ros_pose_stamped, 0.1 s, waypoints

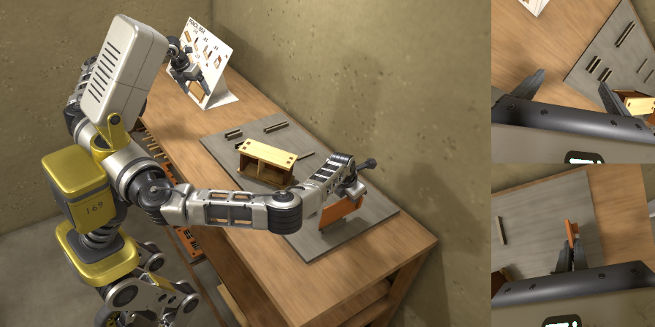R 605 -429 120, 46 -7 -88, -16 -99 -1, 5. L 517 276 207, 38 -15 -91, 27 -93 27, 99. Base. Camera -267 -839 1014, 52 55 -65, 75 -66 5
right_pose: {position: {x: 0.6047, y: -0.4294, z: 0.1204}, orientation: {x: 0.967, y: -0.078, z: 0.241, w: 0.017}}
right_gripper: {position: 0.0053}
left_pose: {position: {x: 0.5174, y: 0.2762, z: 0.2067}, orientation: {x: 0.965, y: 0.159, z: 0.178, w: 0.108}}
left_gripper: {position: 0.0994}
base: {forward: 0.0000, left: 0.0000, turn_left: 0.000}

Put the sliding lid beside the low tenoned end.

right_pose: {position: {x: 0.6045, y: -0.4295, z: 0.1334}, orientation: {x: 0.968, y: -0.074, z: 0.240, w: 0.016}}
right_gripper: {position: 0.0000}
left_pose: {position: {x: 0.5171, y: 0.2759, z: 0.2069}, orientation: {x: 0.965, y: 0.164, z: 0.174, w: 0.111}}
